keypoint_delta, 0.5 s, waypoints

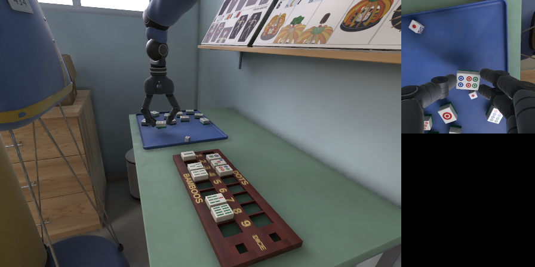R -149 283 766, 0 100 1, -99 0 -14, 36, tips 0 -30 176, 15 29 178, -15 28 178. Camera 1141, 1 40 92, 100 -3 0

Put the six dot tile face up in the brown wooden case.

R608478347485501502515501499t500505499i500495499m500495499
